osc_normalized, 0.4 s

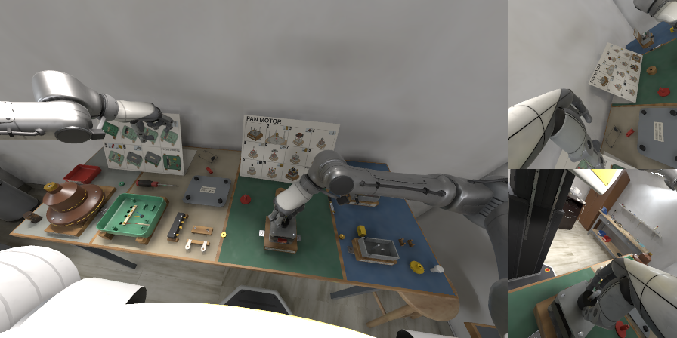R 390 -60 141, -2 3 -100, -51 86 4, 23, tips 16 32 134, 26 73 135, 6 69 134, -11 46 60. L 547 383 329, 27 8 -96, -71 69 -14, 21, tips 16 -25 122, 17 -77 124, 7 -47 80, -11 -44 71. Base. Head 7 49. Camera 132 12 682, 65 8 -75, 13 -99 0

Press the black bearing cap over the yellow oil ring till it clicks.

[-0.003, -0.001, -0.042, 0.000, 0.000, 0.000, 0.85, 0.000, 0.000, 0.000, 0.000, 0.000, 0.000, 0.000, 0.000, 0.000, 0.000, 0.000, 0.000, 0.000, 0.000, 0.000, 0.000, 0.000, 0.000, 0.60, 0.000, 0.000, 0.000, 0.000, 0.000, 0.000, 0.000, 0.000, 0.000, 0.000, 0.000, 0.000, 0.000, 0.000, 0.000, 0.000, 0.000]
